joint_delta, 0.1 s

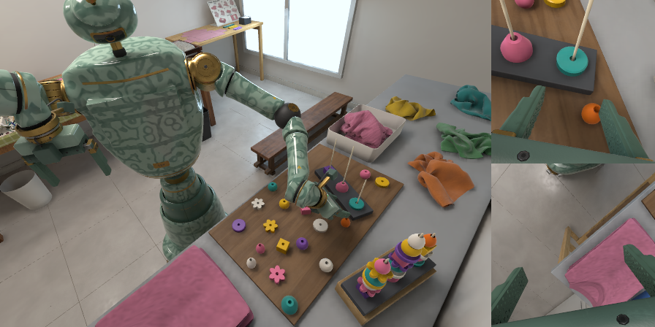R joints 126 31 -97 110 -99 110 -139, 398 -106 369, 0 0 -100, 0 100 0, 110. L joints 47 55 -54 79 64 -122 -24, 467 574 77, -6 73 -68, 100 9 1, 63. Torso joints 347. Base. Camera 867 227 733, -72 10 -68, 22 97 -9

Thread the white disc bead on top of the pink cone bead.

L510445505513533401570500 B500500500
